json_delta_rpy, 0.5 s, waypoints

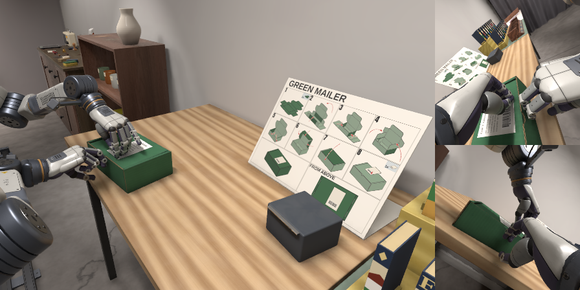R 404 -98 847, 67 4 -74, 74 5 67, 30, tips 15 24 124, 24 69 125, 6 70 125, -10 40 66, -21 39 60. L 465 -119 891, 6 -21 -98, -27 94 -21, 0, tips 14 -47 122, 22 -52 126, 4 -49 125, -13 -51 122, -28 -104 102. Base. Camera 209 -900 1293, 56 70 -44, 78 -63 0

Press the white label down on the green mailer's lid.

{"right": {"position": {"x": 0.4, "y": 0.0, "z": -0.2}, "thumb": {"thumb_x": -0.1, "thumb_y": -0.2, "thumb_z": -0.1}, "index": {"index_x": 0.0, "index_y": -0.2, "index_z": 0.1}, "middle": {"middle_x": 0.3, "middle_y": 0.5, "middle_z": 0.3}, "ring": {"ring_x": -0.1, "ring_y": -0.1, "ring_z": -0.2}, "little": {"little_x": -0.1, "little_y": 0.1, "little_z": -0.3}}, "left": {"position": {"x": 58.1, "y": 42.3, "z": 16.9}, "rotation": {"roll": 0.1, "pitch": 0.3, "yaw": -0.1}, "thumb": {"thumb_x": -0.1, "thumb_y": 5.0, "thumb_z": 0.0}, "index": {"index_x": -0.2, "index_y": 2.8, "index_z": -0.4}, "middle": {"middle_x": -0.7, "middle_y": -1.0, "middle_z": 0.6}, "ring": {"ring_x": 0.0, "ring_y": -0.4, "ring_z": 0.0}, "little": {"little_x": 0.0, "little_y": -0.2, "little_z": 0.4}}}
